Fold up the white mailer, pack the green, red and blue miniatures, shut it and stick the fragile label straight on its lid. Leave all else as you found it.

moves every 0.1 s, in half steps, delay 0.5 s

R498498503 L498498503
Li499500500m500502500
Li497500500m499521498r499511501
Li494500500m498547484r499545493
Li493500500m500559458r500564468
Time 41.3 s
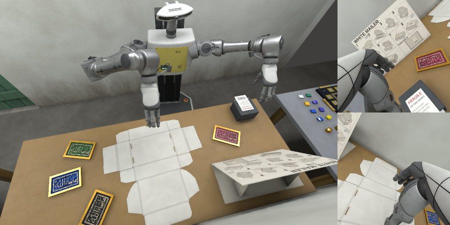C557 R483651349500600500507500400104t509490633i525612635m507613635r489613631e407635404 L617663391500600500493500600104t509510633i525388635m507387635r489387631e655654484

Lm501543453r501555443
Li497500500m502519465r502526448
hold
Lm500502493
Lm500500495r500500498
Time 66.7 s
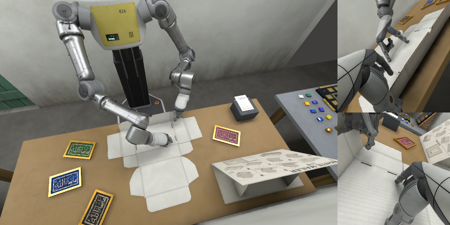C557 R488715342500599517600499503073t509489633i517608635m507547580r490543571e398657388 L511709382495598482528519594039t513487627i516411629m506453580r489456571e532687498

hold
hold
L504498491500506500500
L509498477500512500500
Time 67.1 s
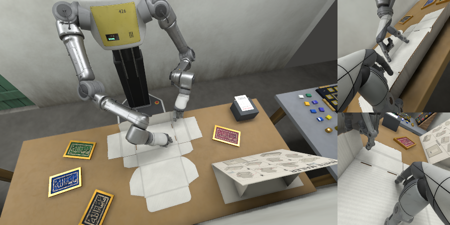C557 R488715342500599517600499503072t509489633i517608635m507547580r490543571e398657388 L511709382495598482528519594038t513487628i516411629m506453580r489456571e532687498

L510498468500522500500
L507500463500530500500
Rt502514503i500492501 L500500458503532500500
L491500457503534500500
L485498460501534498500
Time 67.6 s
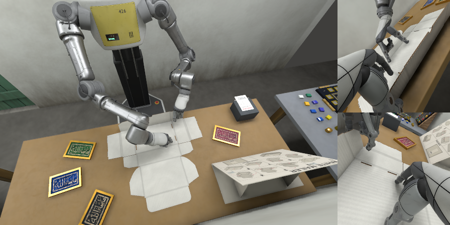C557 R488715342500599517600499503072t509490633i516608635m507547580r490543571e398657388 L511710381494598482530519593038t513487628i516411629m506453580r489456571e533687497

Ri500492502 L479498463501534498500
Rt502515504i500491502 L473498469503534500500
Ri500490502 L468498472503534500500
Rt502515504 L462496478503534500500
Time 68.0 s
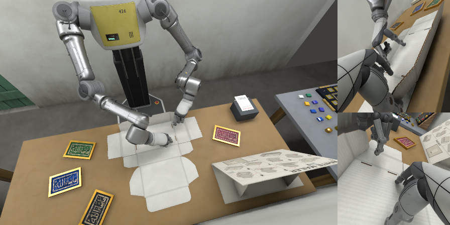C557 R488715342500599517600499503072t509489633i516608636m507547580r490543571e398657388 L512710373491598484548518586039t513488628i516411629m506453580r489456571e543679486

Ri500490502 L459494485503534500500
L457494492504534501500t500499500
L453496494507530500500
L451502497509520501500
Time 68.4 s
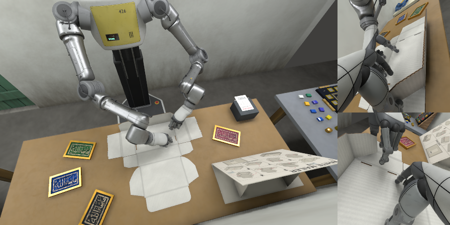C557 R488715342500599516600499503072t509489633i516608635m507547580r490543571e398657388 L508710365489599488569516571039t513488628i516411629m506453580r489456571e548672472

L448508500510508503500t500498500
L449514510515500503500
L453520518517496504500
L460522528517494504500
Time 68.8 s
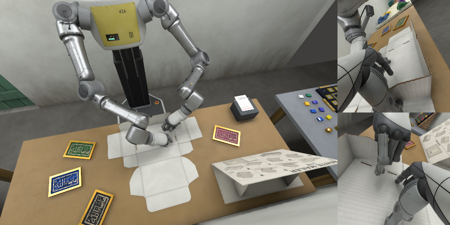C557 R488715342500599517600499502071t509490633i517608635m507547580r490543571e398657388 L499709362487599494585514551039t513488628i516411629m506453580r489456571e548668460

Rt502515503 L468520534517494504500
L481512523510496503500
Rt502514503 Lt500501500
hold
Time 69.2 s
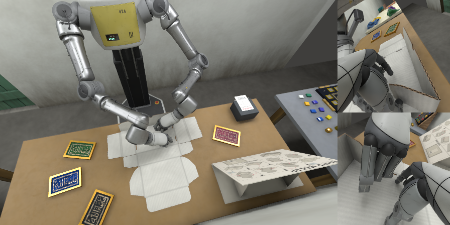C557 R488715342500599517600499502071t509490633i517608635m507547580r490543571e398657388 L489711363485599504589512544038t513487628i516411629m506453580r489456571e544668453

hold
L519486479490504497500
L541470460479506495500t500501500
L555460463476508495500
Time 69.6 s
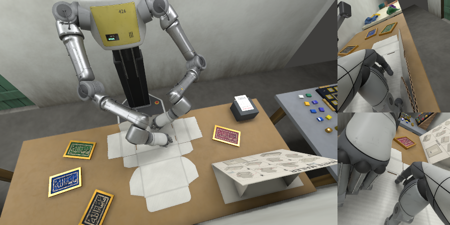C557 R488715342500599517600499503071t509490633i517608635m507547580r490543571e398657388 L482715369483597514587509548038t513486628i516411629m506453580r489456571e541670454

R497512505i499490502 L563458481479506495500e526482509
R496500499501502498500 L561452490483490496500
R493484493501506498500 L549446493490474497500t500501502i500499502
R483470476 L523446495494480498500t499504505i500496505
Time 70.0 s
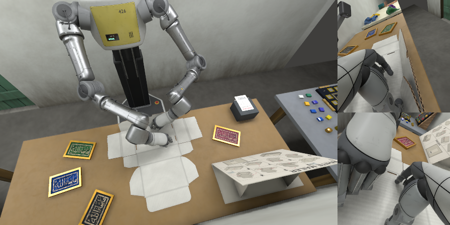C557 R488715342500599516600499503071t509490633i517608635m507547580r490543571e398657388 L483714367483598511588509547038t513486628i516411629m506453580r489456571e542670453

R465460463t499497500i500507499 L497454493t499506506i500493506
R436458462500504497500t498489498i500513498 L479466485503500500500t499508504i500490504
R414458469497510498500t499493498i501505498 L467480477t498510502i500489502
R401462474495520497500t500500498i500496499 L462490473506502499500t498511500i500489500
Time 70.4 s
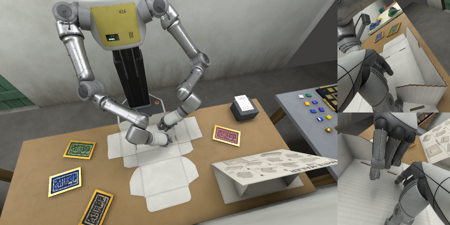C557 R488715342500599517600499502066t509493634i516604636m507547580r490543571e397657388 L497705361487599496588513545039t513487628i516411629m506453580r489456571e548666456

R399462480493528495500t501507500i500491500 L461496472506502499500t498512500i500491500
R400464485491532496500t501509500 L462498473506502499500t498510499i500492499
R400466493491532496500t502510499i500495499 L462498473506502499500
R404468518492532497500t502510496i500493496 L464498472506502499500
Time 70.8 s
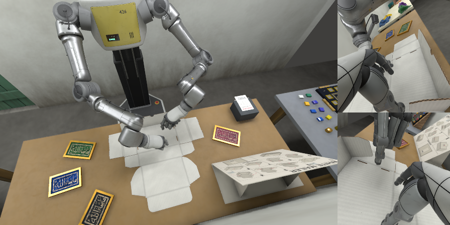C557 R480708335502599517600498499062t510498635i516605636m507547580r490543571e391655385 L499695358488599493584514552049t511494634i516403635m506453580r489456571e550663455

R413470546492532497500t502508495i500492495 L464498472506502499500
R434478576491532496500t501509500i501490499m500500499r500500499 L464498472506502499500
R453484594491530496500t500500499i500500499m500499500r499500500 L464500472506502499500
R463486604492530497500t500501499i500499500m500500501 L465504473506502499500
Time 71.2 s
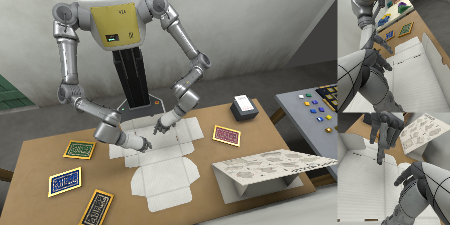C557 R459700329507599510598495480056t510501634i516599636m507547580r490543571e368662387 L491694352488599498585511552070t509508634i516390635m506453580r489456571e545662446

R469488606492532497500t501509497i501491497m500500499r500500499 L469510475506502499500
R471490602493532495500t500499499i500501499m500501500r501500500e492556597 L472520478506502499500
R472492595493528495500t500501500i500499500e499550595 L474528481506502499500
R480506577496518499500t499505499i500496499m500500498r500501498 L482536487506502499500
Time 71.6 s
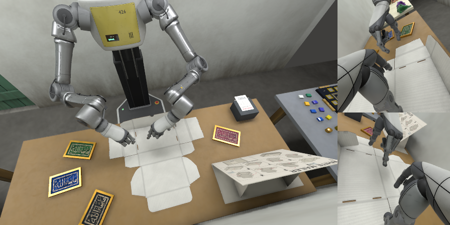C557 R441693338512599500590490457039t513513630i516589632m507547580r490543571e348672400 L483694345489599503586508551073t509510633i516389635m506453580r489456571e539660436

R486520554497508500500t500498500i500502500m500500501r500500501 L491540491506502499500
R494518530t499502500i500497499m500499499r500500499 L495544497506502499500
Rt500506499i501494498m500500497r500500497 L498544499503502500500
Rt500509499i501490498r500500497 L500542500
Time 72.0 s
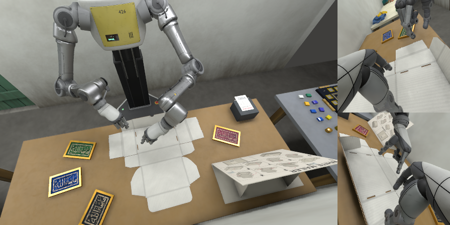C557 R434690359514599490577483438030t514518629i517583631m507547579r489543570e341685421 L476697340489599509587505549073t509510633i516389635m506453580r489456571e531658428

Rt500507499i501494499m500500497r500500497 L500538503500500500500
Rt498490501i499509500m500500504r500500504 L499536504
Rt498489499i499512500 L499532504
Ri499511500 L500520503
